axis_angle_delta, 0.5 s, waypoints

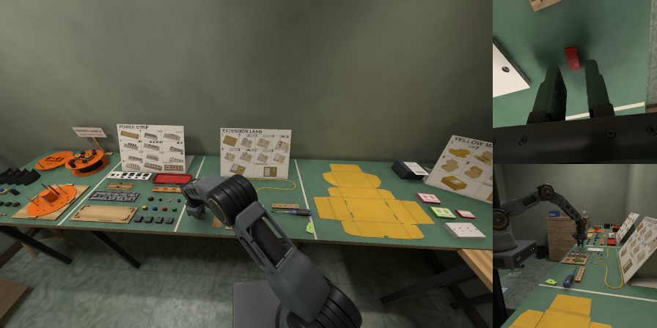R 481 362 34, 0 0 -100, -97 26 0, 23. Base. Camera 24 162 745, 75 -4 -65, -6 -100 0

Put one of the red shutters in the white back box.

position: -0.1 -0.8 -2.2; rotation: 0.69 -0.48 -0.55 0.1; gripper: 0.6
base: 0.0 0.0 0.0
